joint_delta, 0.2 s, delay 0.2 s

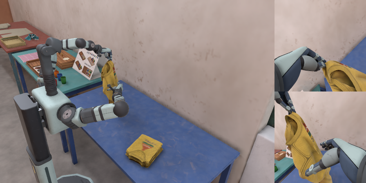R joints 123 49 48 123 -14 13 -7, 496 -10 335, -1 95 -31, 99 6 16, 81, tips 12 -10 103, 18 89 104, 3 90 105, -11 90 102. L joints 156 17 65 89 68 -9 -19, 542 86 509, 34 1 -94, -94 1 -34, 0, tips 12 -35 104, 18 -42 105, 3 -39 105, -10 -38 102. Torso joints 734. Base. Camera -313 -1222 1151, 56 65 -51, 76 -64 2

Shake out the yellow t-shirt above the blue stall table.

R482464509500489536502499t500500501i500500500m500500500r500500500 Lt507460473i496527484m502512493r500501501 B500500500
